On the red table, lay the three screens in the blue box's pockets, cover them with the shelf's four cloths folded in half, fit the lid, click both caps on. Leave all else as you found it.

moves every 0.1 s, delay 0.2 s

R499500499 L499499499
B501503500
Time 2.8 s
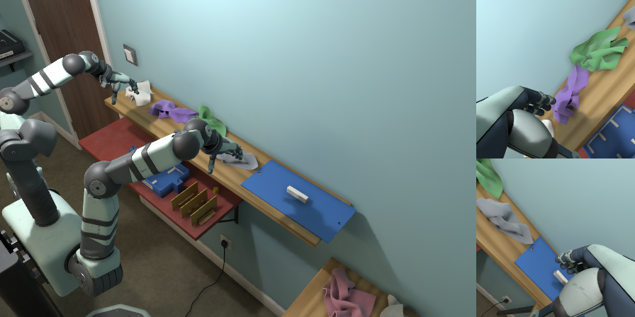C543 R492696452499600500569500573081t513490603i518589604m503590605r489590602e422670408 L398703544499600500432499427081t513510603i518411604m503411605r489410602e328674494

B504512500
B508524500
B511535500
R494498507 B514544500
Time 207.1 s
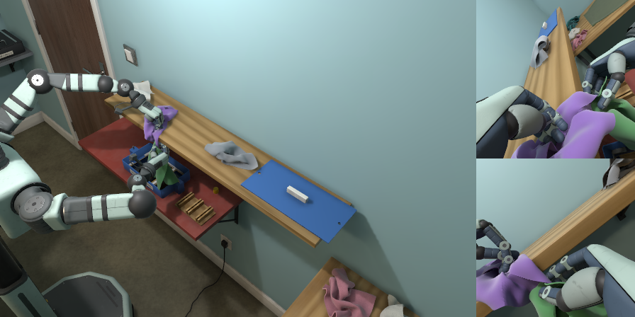C543 R423758539475500597597500525014t512527605i518553606m503554607r488554603e431726437 L420747554513599497406514531000t509440595i516462599m505470599r491466599e322691551

hold
Rt500501500
hold
hold
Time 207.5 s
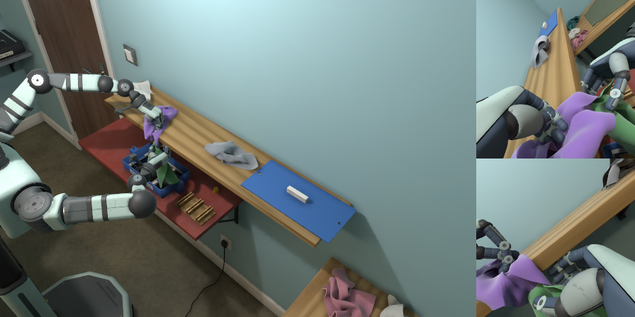C543 R423758539475500597597500525030t512518605i518561605m503560606r490560602e431726437 L420747554513599497406514531000t509440595i516462599m505470599r491466599e322691551

hold
hold
hold
hold
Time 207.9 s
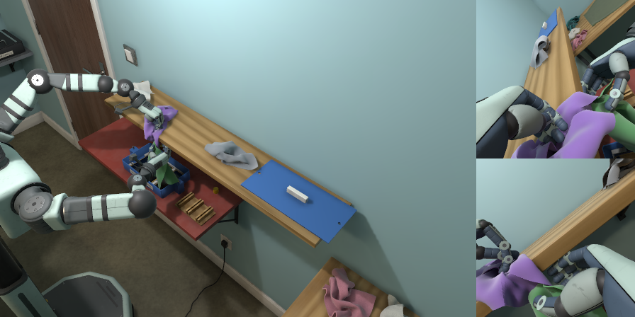C543 R423758539475500597597500525030t512518605i518560605m503560606r490560602e431726437 L420747554513599497406514531000t509440595i516462599m505470599r491466599e322691551

hold
hold
hold
hold
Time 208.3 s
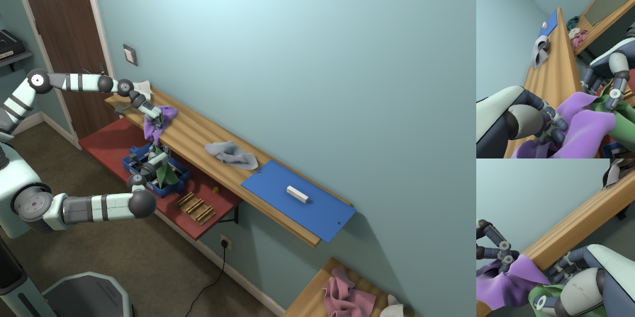C543 R423758539475500597597500525030t512518605i518560605m503560606r490560602e431726437 L420747554513599497406514531000t509440595i516462599m505470599r491467599e322691551

hold
hold
R500501501
R501501497
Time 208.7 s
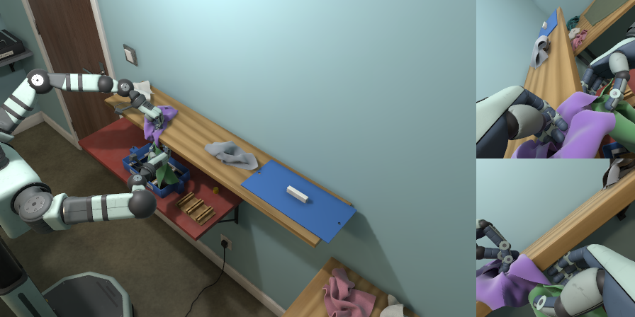C543 R423758539475500597597500525030t512518605i518560605m503560606r490560602e431726437 L420747554513599497406514531000t509440595i516462599m505470599r491467599e322691551

R503502494
R504502492
R503502491
R503502492
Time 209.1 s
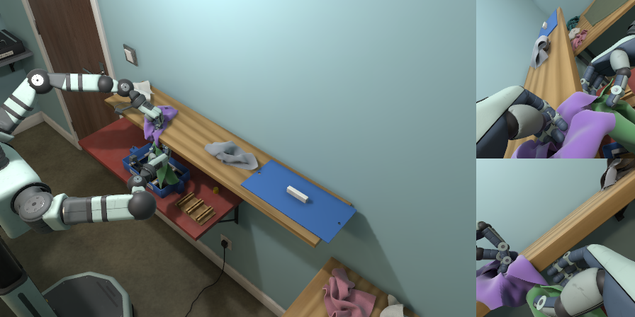C543 R424758537475500597597500525030t512518605i518560605m503560606r490560602e431726435 L420747554513599497406514531000t509440595i516462599m505470599r491466599e322691551

R503502494
R502502497
R501501499
hold
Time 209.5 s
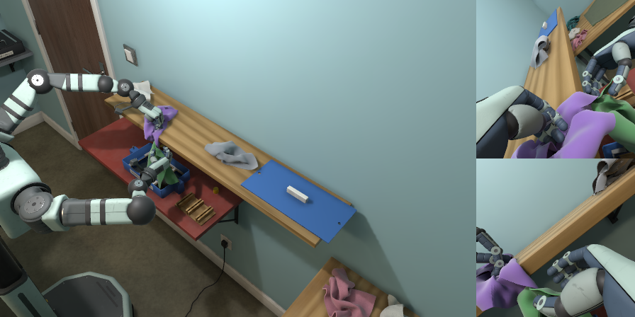C543 R425759533475500597597500525030t512518605i518560605m503561606r490560602e431726431 L420747554513599497406514531000t509440595i516462599m505470599r491467599e322691551

hold
hold
R499502504t500504500i500497500m500496500r500496500
R499502506t500505500i500495500m500494500r500495500
Rt500505500r500495500
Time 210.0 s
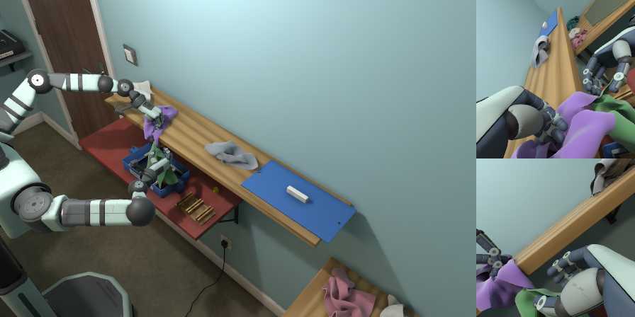C543 R425759532475500597597500525030t512518605i518560605m503561606r490560602e431726430 L420747554513599497406514531000t509440595i516462599m505470599r491467599e322691551

Rt500505500i500495500m500494500r500495500
R500501502t500504500i500495500m500494500r500495500
Rt500505500i500495500m500494500r500495500
Rt500505500i500495500m500494500r500495500
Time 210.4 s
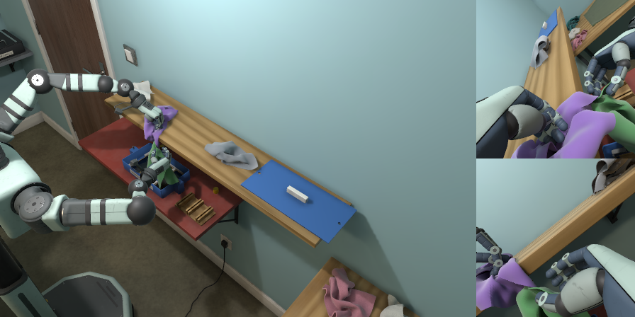C543 R425759533475500597597500525018t513524605i518555605m503554606r490554602e431726431 L420747554513599497406514531000t509440595i516462599m505470599r491467599e322691551

Rt500505500i500495500m500494500r500495500
Rt500505500i500495500m500494500r500495500
Rt500505500i500495500m500494499r500495500
Rt500505500i500494500m500494499r500495500
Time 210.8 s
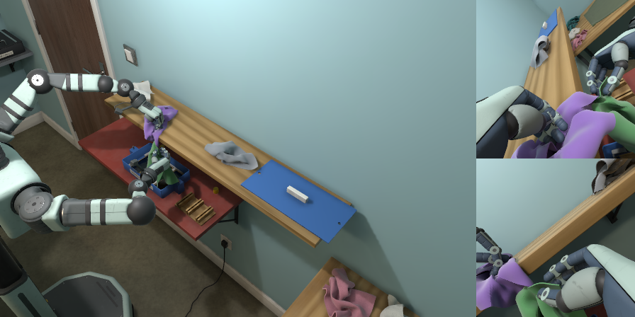C543 R425759533475500597597500525006t513529605i518549605m503547606r490548602e431726431 L420747554513599497406514531000t509440595i516462599m505470599r491466599e322691551

Rt500506500i500494500m500494500r500494500
Rt500507499i500493498r500494500
Rt500509499
Rt501517494i499491497m501495497
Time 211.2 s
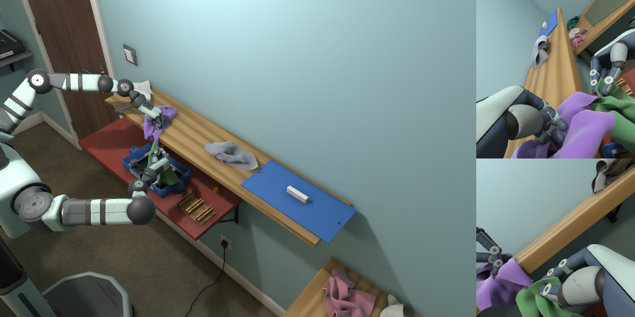C543 R425759533475500597597500525000t513532606i518544606m503541606r490542603e431726431 L420747554513599497406514531000t509440595i516462599m505470599r491466599e322691551

Rt503529486i497485493m501491494
Rt504539479i496478489m502488492
hold
hold
